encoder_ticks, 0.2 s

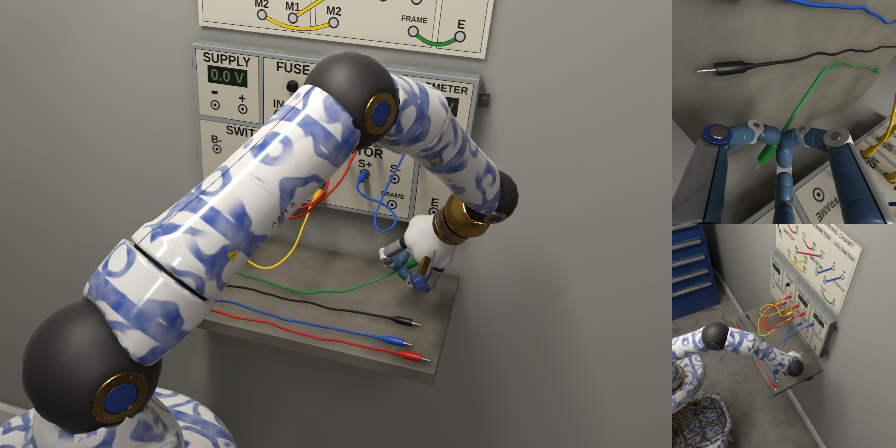R joints 31 50 -1 79 47 60 -122, 618 -159 894, 34 53 -78, 35 70 63, 1, tips 0 -13 133, 2 2 133, -9 5 131. Torso joints 521. Base. Camera -290 -312 1456, 85 25 -47, 30 -95 5
2401,2622,2037,2948,2587,2732,663,1,0,-13,133,2,2,133,-9,5,131,521,0,0,2048

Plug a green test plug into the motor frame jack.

2440,2638,2084,2930,2609,2752,557,0,0,-7,130,-6,-3,127,-4,2,128,521,0,0,2048
